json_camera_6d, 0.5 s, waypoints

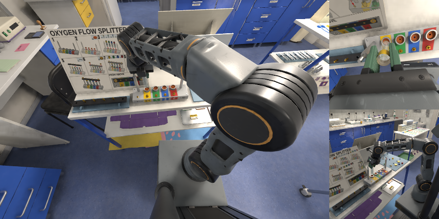R -97 -166 507, -4 19 98, 99 -10 6, 23. Base. Camera 495, 0 -52 -86
{"arm": {"position": [-0.097, -0.166, 0.507], "rotation": [-0.106, -0.977, 0.185, 0.993, -0.097, 0.060], "gripper": 0.023}, "base": [0.000, 0.000, 0.000]}

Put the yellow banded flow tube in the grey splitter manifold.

{"arm": {"position": [-0.097, -0.165, 0.511], "rotation": [-0.106, -0.977, 0.185, 0.993, -0.096, 0.061], "gripper": 0.013}, "base": [0.000, 0.000, 0.000]}
